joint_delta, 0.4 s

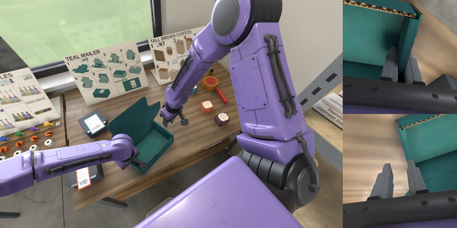R joints 134 12 3 116 -2 -15 -9, 454 -234 121, 11 15 -98, -20 97 12, 28. L joints 88 13 59 101 -85 -71 131, 399 7 42, 8 2 -100, -30 95 0, 13. Torso joints 837. Base. Head -32 54. Camera 111 -39 743, 49 -31 -81, -53 -85 0

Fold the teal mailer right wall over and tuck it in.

R566543463511545356542500 L505594497526481520314515 B500500500
